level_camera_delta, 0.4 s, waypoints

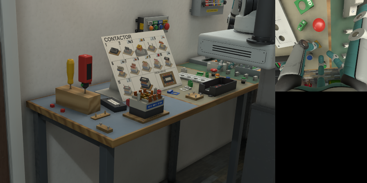R 502 473 2012, -6 100 7, 97 8 -23, 34, tips 0 -25 147, 113 -37 129, 15 20 147, -15 20 146, -113 -36 129. Base. Camera 548, 1 30 95, 100 -4 0

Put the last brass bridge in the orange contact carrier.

R494529487493504500499t500500500i500501500m500500500r500501500l500500500 B500500500
